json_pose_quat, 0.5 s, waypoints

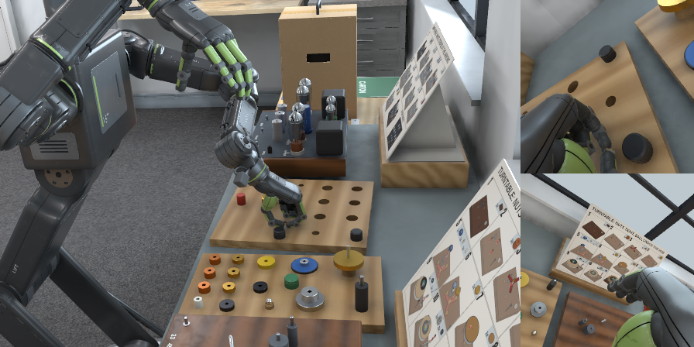R 422 -339 452, 0 0 -100, 97 -26 0, 96, tips 15 -12 123, 21 106 124, 4 106 125, -13 107 122, -28 104 102. L 484 -43 21, 0 -1 -100, -99 -13 0, 0, tips 18 -36 106, 19 -54 107, 7 -44 70, -9 -40 63, -21 -39 56. Base. Camera 650 -1253 735, -16 89 -42, 99 14 -7
{"right": {"position": [0.422, -0.339, 0.452], "rotation": [0.001, -0.793, -0.609, 0.001], "gripper": 0.096, "thumb": [0.015, -0.012, 0.123], "index": [0.021, 0.106, 0.124], "middle": [0.004, 0.106, 0.125], "ring": [-0.013, 0.107, 0.122], "little": [-0.028, 0.104, 0.102]}, "left": {"position": [0.484, -0.043, 0.021], "rotation": [0.003, 0.751, -0.660, 0.005], "gripper": 0.000, "thumb": [0.018, -0.036, 0.106], "index": [0.019, -0.054, 0.107], "middle": [0.007, -0.044, 0.070], "ring": [-0.009, -0.040, 0.063], "little": [-0.021, -0.039, 0.056]}, "base": [0.000, 0.000, 0.000]}

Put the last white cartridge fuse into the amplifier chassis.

{"left": {"position": [0.482, -0.033, 0.089], "rotation": [0.007, 0.760, -0.650, 0.005], "thumb": [0.018, -0.039, 0.104], "index": [0.019, -0.051, 0.106], "middle": [0.007, -0.044, 0.065], "ring": [-0.010, -0.041, 0.058], "little": [-0.021, -0.040, 0.053]}}
